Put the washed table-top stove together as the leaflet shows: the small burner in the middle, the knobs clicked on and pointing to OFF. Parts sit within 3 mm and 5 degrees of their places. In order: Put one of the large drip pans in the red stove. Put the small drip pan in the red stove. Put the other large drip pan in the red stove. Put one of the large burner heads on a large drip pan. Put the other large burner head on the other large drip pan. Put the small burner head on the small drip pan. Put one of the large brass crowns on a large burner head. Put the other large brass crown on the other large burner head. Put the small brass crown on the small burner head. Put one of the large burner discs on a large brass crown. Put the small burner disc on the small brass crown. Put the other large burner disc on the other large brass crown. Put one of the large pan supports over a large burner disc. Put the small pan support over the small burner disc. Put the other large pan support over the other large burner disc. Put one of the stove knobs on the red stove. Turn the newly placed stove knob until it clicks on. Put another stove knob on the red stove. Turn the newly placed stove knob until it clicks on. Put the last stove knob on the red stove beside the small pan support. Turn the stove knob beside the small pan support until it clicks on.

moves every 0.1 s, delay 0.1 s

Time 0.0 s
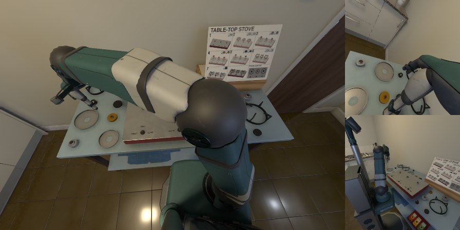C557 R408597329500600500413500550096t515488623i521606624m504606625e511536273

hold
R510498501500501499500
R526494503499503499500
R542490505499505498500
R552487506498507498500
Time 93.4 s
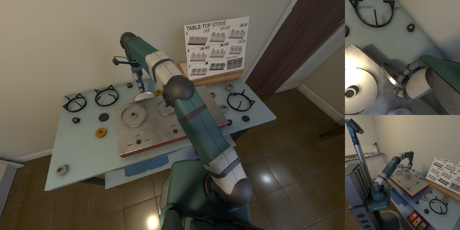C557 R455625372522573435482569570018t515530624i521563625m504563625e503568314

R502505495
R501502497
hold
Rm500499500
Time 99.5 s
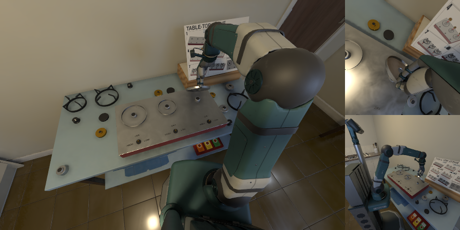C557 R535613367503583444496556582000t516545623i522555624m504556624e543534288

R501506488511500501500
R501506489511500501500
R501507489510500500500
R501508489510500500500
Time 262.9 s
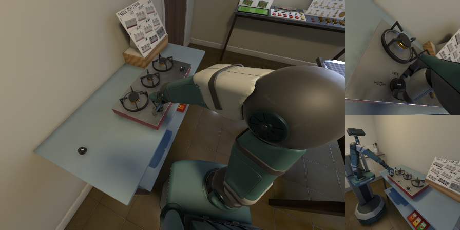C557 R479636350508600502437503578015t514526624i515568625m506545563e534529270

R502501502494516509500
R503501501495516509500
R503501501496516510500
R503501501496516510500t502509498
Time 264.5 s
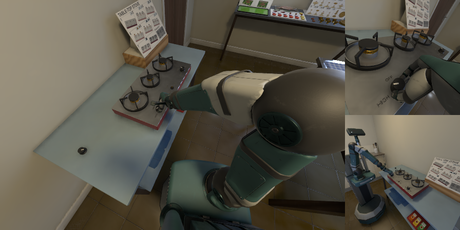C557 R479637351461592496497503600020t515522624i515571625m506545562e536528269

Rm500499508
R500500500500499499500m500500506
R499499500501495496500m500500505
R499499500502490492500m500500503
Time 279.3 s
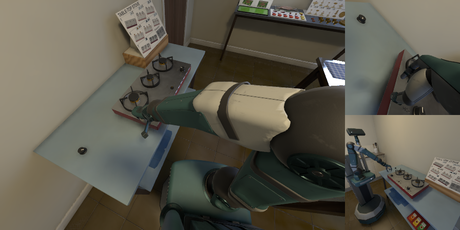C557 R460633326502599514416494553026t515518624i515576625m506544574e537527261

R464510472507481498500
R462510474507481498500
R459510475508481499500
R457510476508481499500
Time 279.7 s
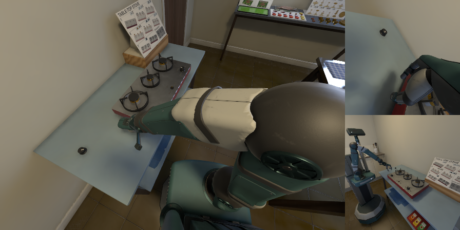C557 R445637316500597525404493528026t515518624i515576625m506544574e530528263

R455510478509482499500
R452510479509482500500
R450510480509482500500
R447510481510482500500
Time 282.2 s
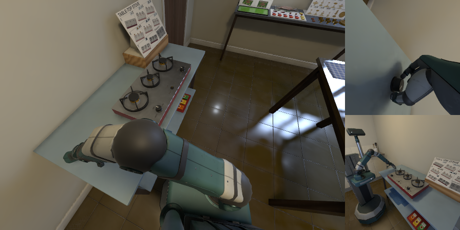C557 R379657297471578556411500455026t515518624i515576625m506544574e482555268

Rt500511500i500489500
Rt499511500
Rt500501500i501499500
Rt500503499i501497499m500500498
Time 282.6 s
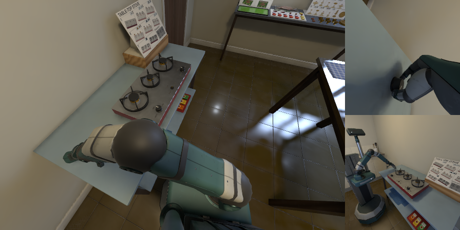C557 R379657297471578556411500455016t515525625i515569625m506544574e482555268

Rt501507498i501492498m500500497
R501499500t501509498m500500497
R503492499t501509498i501491498m500500497
R507483498m500500497
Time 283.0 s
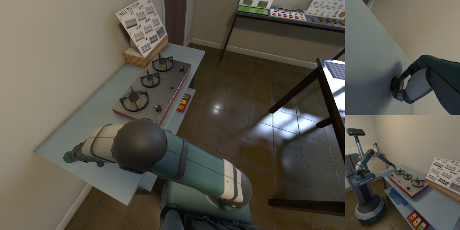C557 R379657297471578556411500455015t515526624i515568625m506544571e482555268

R518475495m500500497
R530471492m500500497
R539466491m500500497
R543464490500500499500
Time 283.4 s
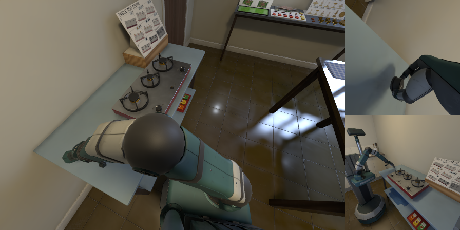C557 R388647294471577556411499455015t515526624i515568625m506544567e490547266

R545464492m500500497
R546465497500501499500
R548468506500503500500
R548473515500506500500m500501498
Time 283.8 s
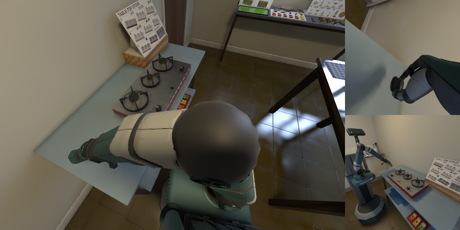C557 R406632292471577557410500455015t515526624i515568625m506544564e509534262

R547479525500508499500
R547484532500510499500
R545489538500511499500
R543492542500512499500
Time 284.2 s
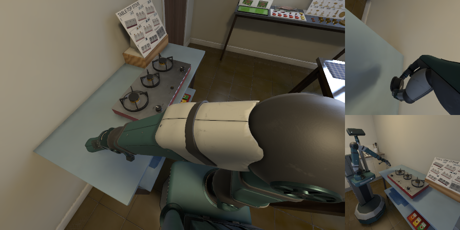C557 R426624301478577559406499466015t515526624i515568625m506545563e528528259

R540495546500513499500
R539497547500514499500
R538499549500514499500
R538500551500515500500
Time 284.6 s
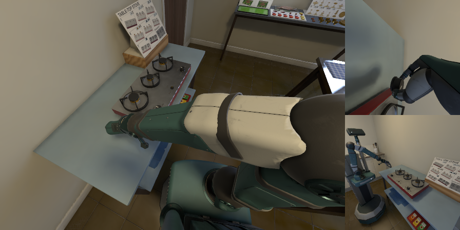C557 R442622318489578562401500483015t515526624i515568625m506545562e537527258

R537502551500515500500
R537502551501514499500
R536502552501514499500
R536502552501514500500
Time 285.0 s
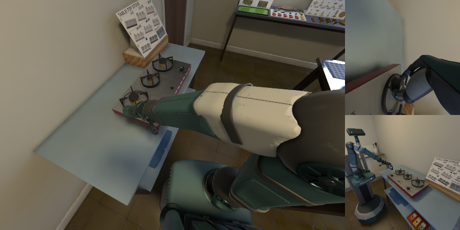C557 R456623337502578563400500503015t515526624i515568625m506545562e538527259

R537502552500514500500
R537502551500514500500
R537502551500513500500
R537503551501513500500t502509498
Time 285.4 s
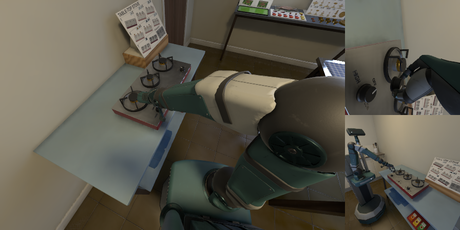C557 R470624357513578561402500522015t515526624i515568625m506545562e536528264

R538502551501513500500
R538502550501512499500
R537502550500511499500
R535503548500511500500
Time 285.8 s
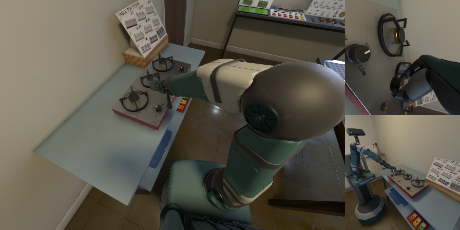C557 R485625376524578558408500538015t516526624i515568625m506545562e534529273

R532506542501509500500
R526510534501507500500
R517514522
R509517511500502500500
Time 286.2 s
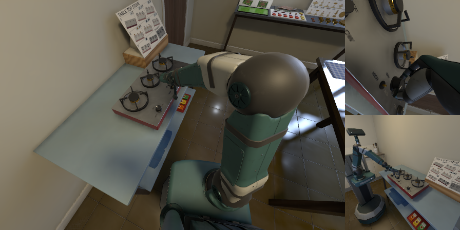C557 R496628391531578555413500549015t516526624i515568625m506545562e533533283

R505512503
hold
R501500500501500500500
hold
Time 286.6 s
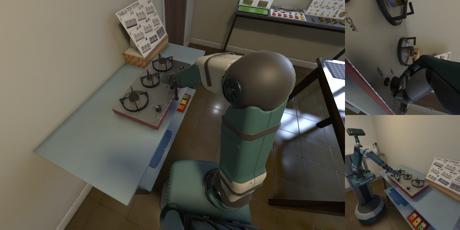C557 R498632393531578555413500550015t516526624i515568625m506545562e532534287

hold
R499505501
R499510502499499499500
R499513502
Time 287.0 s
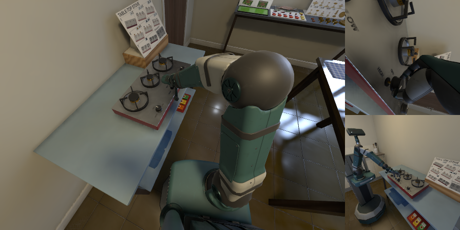C557 R498633393531577555413500550015t516526624i515568625m506545562e532534288

R499512501
R500507500
R500503499
hold
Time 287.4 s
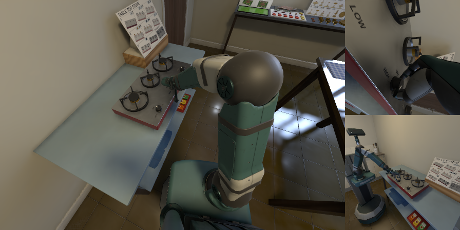C557 R497637393532578555413501549015t516526624i515568625m506545562e531536290

hold
R500500502495504503500
R500499503490509506500
R501499503488512508500
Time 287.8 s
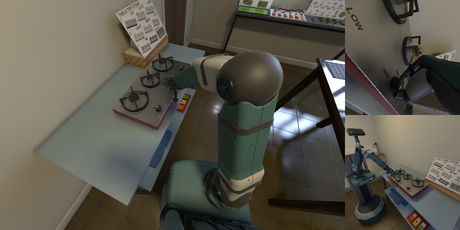C557 R497637394531581550415501552015t516526624i515568625m506545562e531536291

R501499502488513509500
R501499503488514509500
R501499503489515510500
R501499503490515510500
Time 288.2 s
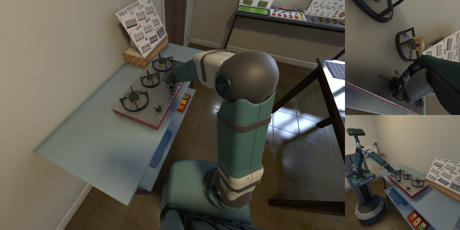C557 R497637394528591530426501567015t516526624i515568625m506545562e531537292

R502499502491515510500
R502500502492516510500
R502500502492516510500
R502500502493516510500
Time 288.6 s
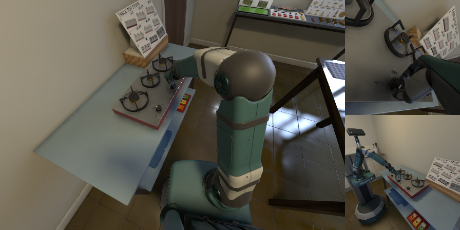C557 R498637394519597512443501582015t516526624i515568625m506545562e531538294

R502500502494516510500
R502500501495517511500
R502501501496517511500
R502501501496517511500
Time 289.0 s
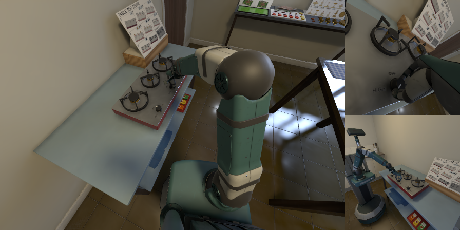C557 R498636394505600501464501593015t516526624i515568625m506545562e531538295

R503501500497517511500t500509498
R503501500498517511500
R503500500498516511500
R502501500499516512500
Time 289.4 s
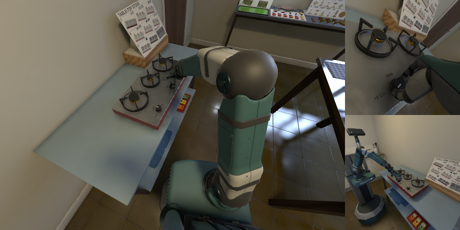C557 R498637394489599498487501599015t516526624i515568625m506545562e532538295

R503501499500516512500
R503501499500516513500
R503501499501516513500
R503501499502515513500
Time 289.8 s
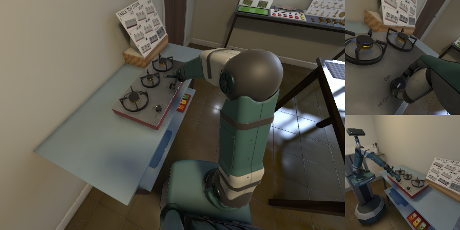C557 R498637394472596502510501600015t516526624i515568625m506545562e533537294

R503501498503515514500
R502502498503514514500
R502502498504513514500
R502501498504511513500
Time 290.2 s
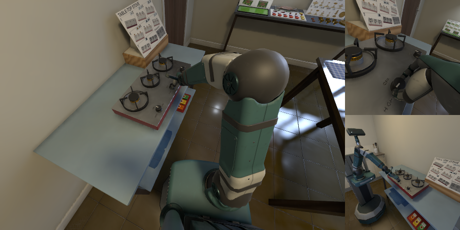C557 R499637394455588514530501595015t516526624i515568625m506545562e534536292

R502501498504509511500t501506499i501493499
R501501499502505506500t500502500i500498500
Rt500499500i500501500
Rt500497500i500503500
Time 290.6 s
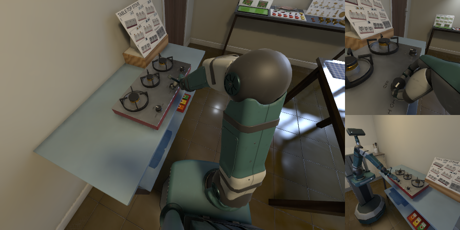C557 R499637393446581523540501592016t516526624i515569625m506545562e535536291

R500500500500500500500t500496500i500504500
hold
Rt500497500m500499504
Rt500497500i500501500m500498507
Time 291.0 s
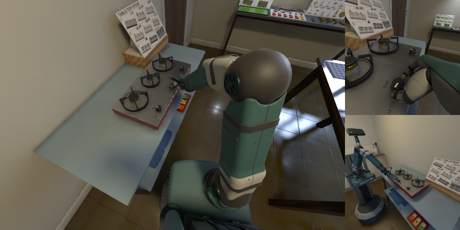C557 R499637393446581523540501592022t516522624i515573625m506545563e535536291

Rt499498500i500502500m500499509
Rt499498500
R500500501500499499500m500501504
R499500501498496495500m500500502
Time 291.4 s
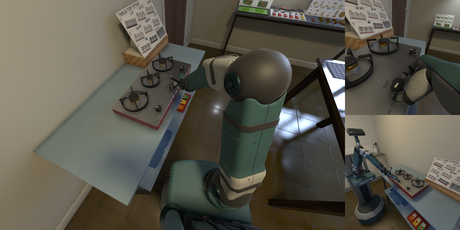C557 R499637393446581522540501592024t515519624i515574625m506543572e535536291

R499499501497492490500m500500502
R498498502496488487500
R498498502496487486500
R497499502496486486500
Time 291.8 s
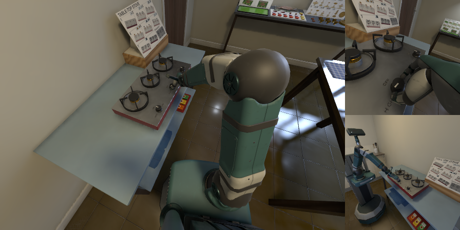C557 R499637394456589513528500596025t515519624i515575625m506543574e534536292

R497498501497485486500
R498498501498484486500
R498499501499484487500
R498500501500484488500
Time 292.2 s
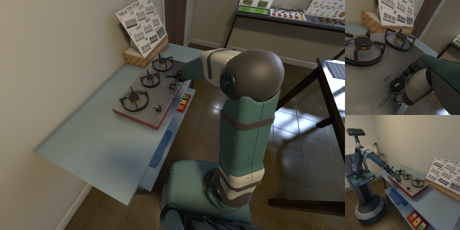C557 R499636394474596501507501600025t515519624i515575625m506543574e533537293

R497499500501484488500
R497499500501484488500
R497499500502483488500
R497500499503483489500
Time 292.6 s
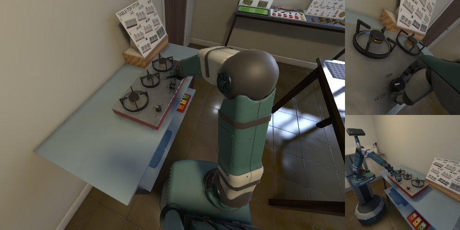C557 R498636394491600498484500599025t515519624i515575625m506543574e532538295

R497499499504483489500
R498499499504484489500
R498500499504484489500
R498501499505484490500
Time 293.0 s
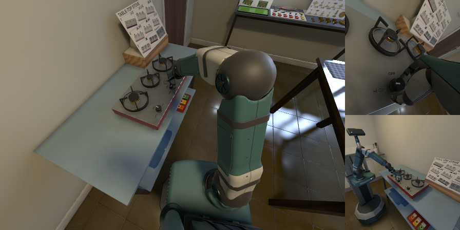C557 R498636394507600503461500592025t515519624i515575625m506543574e532538295

R498500498506484490500
R498500498507484490500
R498500498507484490500
R498501498508484490500
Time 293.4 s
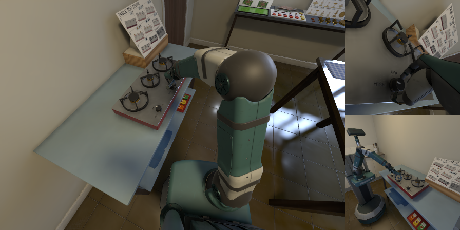C557 R498636394520597515441499580025t515519624i515575625m506543574e531538294

R499501498509484490500
R499501497510485490500
R499501497511486491500
R500501497512487491500
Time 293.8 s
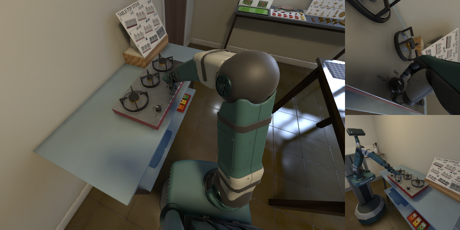C557 R497636393528590533424500565025t515519624i515575625m506543574e531537292

R500501497512487491500
R500501497511489492500
R499502498509492494500
R500501499506495497500
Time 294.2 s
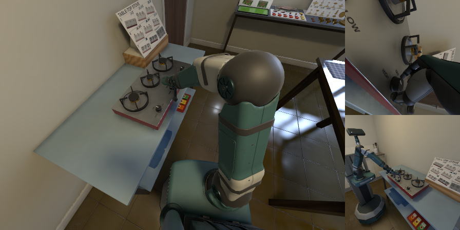C557 R497636393531580552414500551025t515519624i515575625m506543574e531536290

hold
hold
Rt500506500i500495500
Rt500501500i500498500
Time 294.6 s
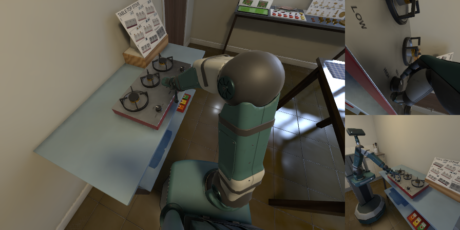C557 R497637393531577556413500549025t515519624i515575625m506543574e531536290

Rt500505499i500495499m500500499
Rt500504500i500496500m499500500
Rt500508500
Rt500502501i500502501m500500501
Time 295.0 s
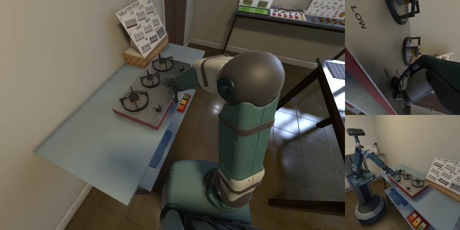C557 R497637393531577556413500549017t515525624i515570625m506543574e531536290

Rt500499500i500499500
Rt500502499i500494499m500500499
Rt501509498i501488498m500500497
Rt501510498i501488498
R500500500499501500500t501510498m500500497
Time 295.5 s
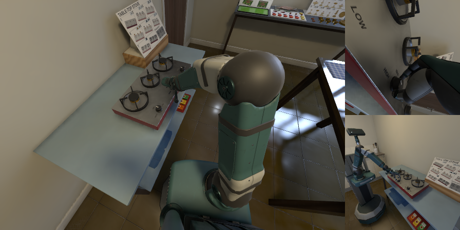C557 R497637393531577556413500549015t515526624i515568625m506543573e531536290

R500499501495504503500m500500497
R500499502491508506500m500500497
R501499502488511508500m500500497
R501499503488513509500
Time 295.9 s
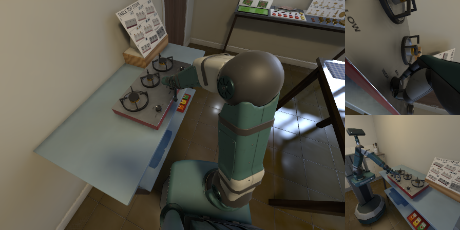C557 R497636393531582549416500554014t515526624i515568626m506543569e531536290

R501499503488513509500m500500497
R501499503489514509500
R501499502490515509500m500500497
R501500502491515510500
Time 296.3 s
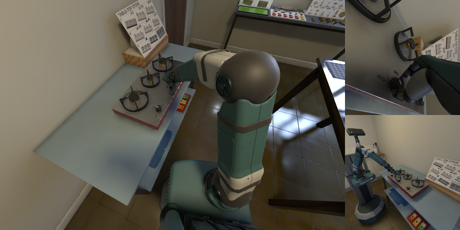C557 R497636394527592529427500569014t515526624i515568626m506543566e531537292

R502500502491516510500
R502500502492516510500m500501499
R502500502493516510500
R502500501495515509500
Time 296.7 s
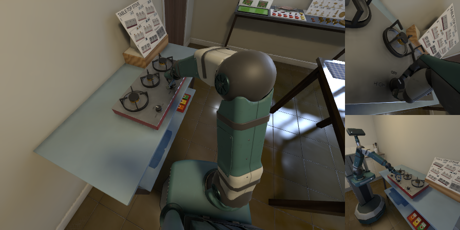C557 R498636394517598512445500583014t515527624i515568626m506544564e531538294

R501500501497510506500
hold
hold
R501501500498506504500
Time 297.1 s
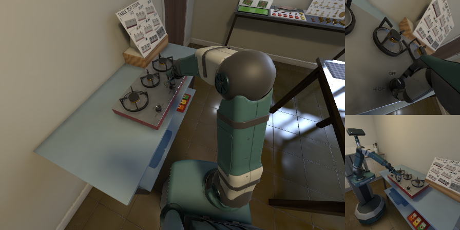C557 R498636394509599505457500590014t515526624i515568626m506544563e531538295

R502501500496513509500
R502501501496516511500
R502501500497517511500
R502501500497517512500
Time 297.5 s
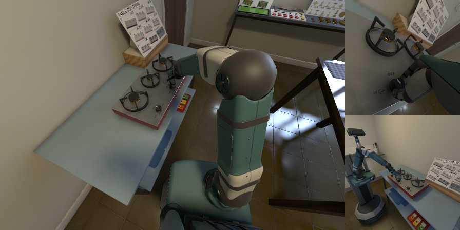C557 R498636394500600500471500596014t515526624i515568626m506544563e532538295

R503501500498517512500
R503501500499516512500
R502501499499516512500
R502501499500516513500
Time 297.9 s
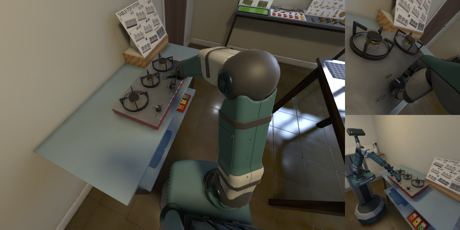C557 R498636394483599499494500600014t515526624i515568626m506544563e533538294

R502501499501515513500
R502501499501513511500
R502501499501510509500
R501501499501506505500t500509498i502489497m500501500
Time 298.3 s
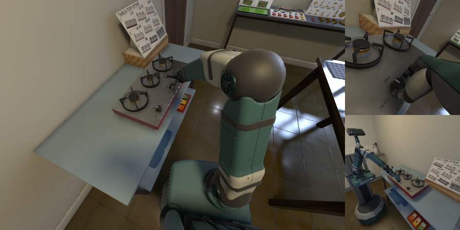C557 R498636394467594505515500599014t515526624i515568626m506544563e534537293

R501501499500502502500
R500501500
R500501500500500500500
hold
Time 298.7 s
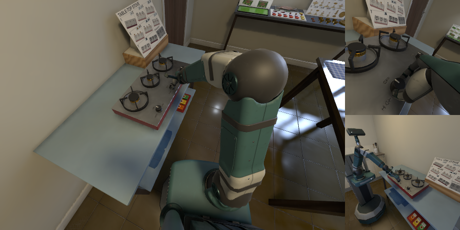C557 R499636394463592508521500598015t515526624i516568625m506545563e534536292

hold
R500501500501502502500
R500501499501505505500
R501501499501506506500
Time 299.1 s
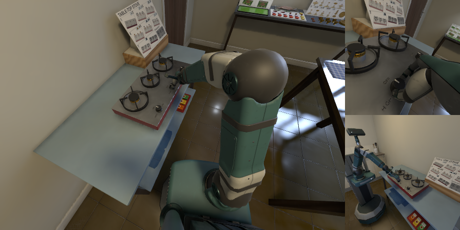C557 R499636394461592509523500597015t515526624i516567625m506545563e534536292

R501501499501505505500t500507498i501493498
Rt500502500i500497500
Rt500499500i500501500
Rt500497500i500503500
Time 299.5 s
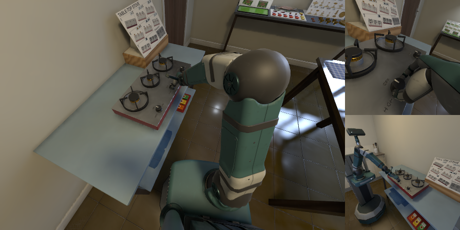C557 R499636394456589513528500596016t515526624i516568626m506545563e534536292

Rt500496500i500504500
Ri500503500
Rm500499503
Ri500501500m500500506
